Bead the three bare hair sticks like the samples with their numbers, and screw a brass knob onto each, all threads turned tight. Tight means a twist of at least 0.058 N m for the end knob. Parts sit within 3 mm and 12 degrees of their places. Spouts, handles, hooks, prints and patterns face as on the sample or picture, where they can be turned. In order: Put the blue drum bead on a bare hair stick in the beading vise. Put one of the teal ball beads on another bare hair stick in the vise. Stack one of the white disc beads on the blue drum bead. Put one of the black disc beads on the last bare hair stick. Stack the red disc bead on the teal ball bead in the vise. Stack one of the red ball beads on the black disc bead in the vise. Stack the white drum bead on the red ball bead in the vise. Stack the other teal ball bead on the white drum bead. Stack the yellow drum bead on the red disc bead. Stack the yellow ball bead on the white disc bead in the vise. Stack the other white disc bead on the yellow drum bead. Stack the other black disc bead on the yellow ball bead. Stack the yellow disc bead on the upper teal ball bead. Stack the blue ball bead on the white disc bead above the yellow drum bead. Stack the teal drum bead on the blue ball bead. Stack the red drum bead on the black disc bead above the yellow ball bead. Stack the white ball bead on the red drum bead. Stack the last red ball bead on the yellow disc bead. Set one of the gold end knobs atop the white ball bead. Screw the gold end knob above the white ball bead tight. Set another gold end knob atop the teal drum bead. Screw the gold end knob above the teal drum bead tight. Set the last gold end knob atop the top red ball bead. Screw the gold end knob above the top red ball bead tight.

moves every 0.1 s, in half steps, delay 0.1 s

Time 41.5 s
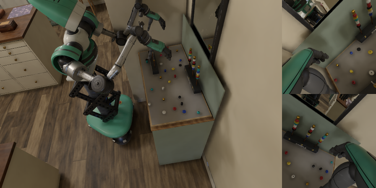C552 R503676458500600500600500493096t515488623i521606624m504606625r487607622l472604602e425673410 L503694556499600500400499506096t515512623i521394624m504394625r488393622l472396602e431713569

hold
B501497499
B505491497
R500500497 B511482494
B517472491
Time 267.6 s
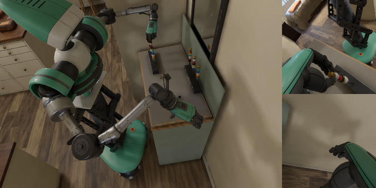C552 R525676352500600500597500476096t515488623i521606624m504606625r487607622l472604602e429654318 L490706539499600500543501590009t515464624i524441625m506441625r490459557l478459551e422654551

L498498499498602499500
L498500499500566500500
L498498499500526500500
Lt500488496i499505498m500506497
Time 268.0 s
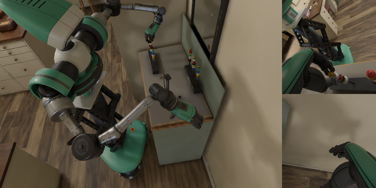C552 R525676351500600500597500476096t515488623i521606624m504606625r487607622l472604602e429654318 L491706539499600500587501550009t515465624i524441625m506442625r490457556l478459551e435638550

Lt500486496i499506498
Lt500489497i499505499m500505498
L498500499500498500500t500496499i500501500m500502499
L497500500500488500500t501500500i500499500m500499500
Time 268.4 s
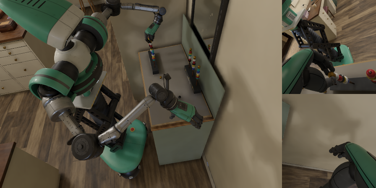C552 R525676352500600500597500476096t515488623i521606624m504606625r487607622l472604602e429654318 L491706539499600499587501549009t515465625i524441625m506441625r490457556l478459551e436638550

L497500500500452500500t500501500i500498500
L499500502500412500500t500501500i500498500m500498500e446564513
L499500502500394500500t501502500i500497500m500498500
L496500502502390501500t501503499i500497500m500496500
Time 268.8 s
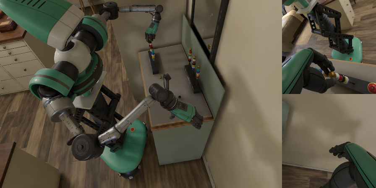C552 R525676352500600500597500476096t515488623i521606624m504606625r487607622l472604602e429654318 L491706539499600499558501582013t515467625i524439625m506440625r490457556l478459551e430645551

L498498499500390500500i500498500e409584491
L498500499500390500500r500501502l500501502
L498500499502390501500r500502504
L498500499502390501500r500501503l500502505e406552473
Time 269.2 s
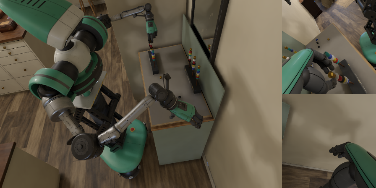C552 R524676352500600500597500476096t515488623i521606624m504606625r487607622l472604602e429654318 L490706539499600499481500598019t516470624i524437625m506436625r490458557l478459552e412662550

L498498499500390500500t499500500r500501506
L497498497500390500500
L497498497500390500500r500501505l501500502
L500500497500390500500r500500502l501500502e448540456
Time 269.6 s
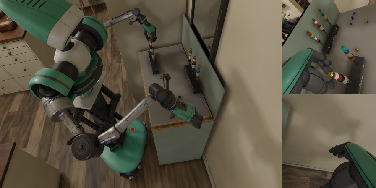C552 R524676352500600500597500476096t515488623i521606624m504606625r487607622l472604602e429654318 L490706539499600500415499553019t515470624i524437625m506436625r490459563l478461556e393672543

L500500497500390500500r500500502
L503500497500390500500l500500502
L503500497500390503500
L503500497500390503500
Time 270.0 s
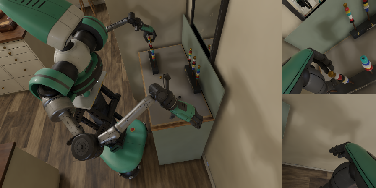C552 R524676352500600500597500476096t515488623i521606624m504606625r487607622l472604602e429654318 L490706539499600499403499475019t515470624i524437625m506436625r490459566l479461559e385679535

L501500498502390501500
L503500500502396501500e576510517
L503500500502434501500m501500500
hold
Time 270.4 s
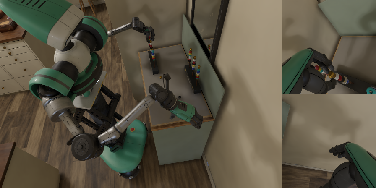C552 R524676352500600500597500476096t515488623i521606624m504606625r487607622l472604602e429654318 L490705539501600499446500416019t515470624i524437625m506436625r490459566l479461559e395683536

L497502500500496503500
hold
hold
L500500500500502503500t500498500i500503500m500503500
